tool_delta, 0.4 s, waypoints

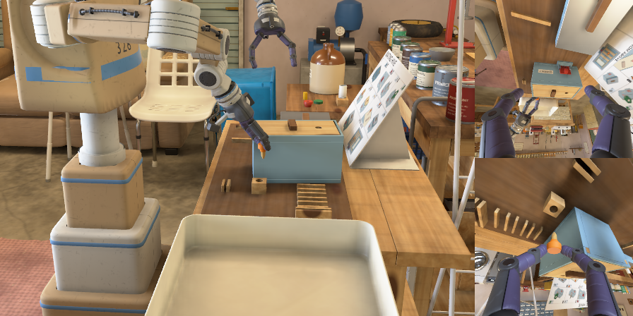R 60 471 1349, 51 82 24, -43 0 90, 19, tips 0 -18 145, 0 18 146. L 107 343 1697, 11 84 -53, 98 0 19, 102, tips 0 60 146, 0 -59 147. Base. Camera 608, 0 35 94, 100 0 0

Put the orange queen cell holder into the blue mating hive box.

R396511474501500500486t500512496i500482493 L500499501501499501501t500501500i500500500 B500500500
